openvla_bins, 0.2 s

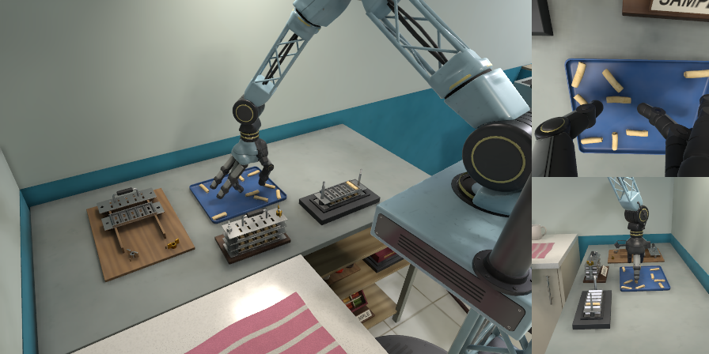R -51 22 1252, 0 83 55, -88 26 -39, 58, tips 0 -41 176, 30 125 157, 0 40 179, -30 124 157. Base. Camera 1590, 1 -83 -56

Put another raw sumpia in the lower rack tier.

127 130 129 129 127 127 98 128 128 128 128 128 128 128 128 128 128 128 128 128 128 128
